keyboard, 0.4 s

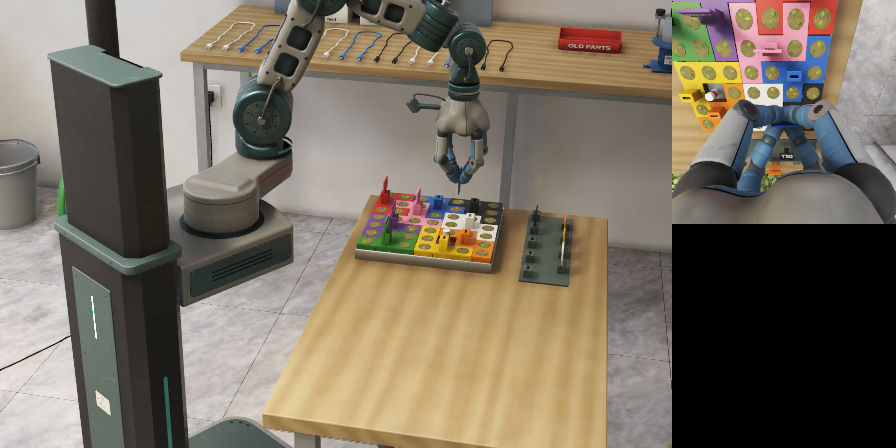R 250 822 1950, 1 100 0, 85 -1 53, 5, tips 0 -11 157, 11 0 157, 0 13 156, -13 0 157. Base. Camera 1740, 0 43 90, 100 -1 0

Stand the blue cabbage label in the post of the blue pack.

> a34 f6 w21 x5
